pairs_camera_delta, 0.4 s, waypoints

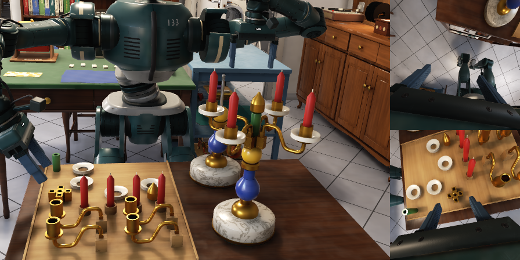R -333 86 982, 45 80 41, 18 37 -91, 66. L 169 -198 1346, -7 93 36, -98 1 -21, 110. Base. Camera 543, 7 -93 -36

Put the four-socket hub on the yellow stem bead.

R: position x=+29 y=+56 z=+28 rotation rx=-0.1 ry=+0.9 rz=+0.4 | L: position x=+0 y=+0 z=+0 | base forward=+0 left=+0 turn_left=+0.0
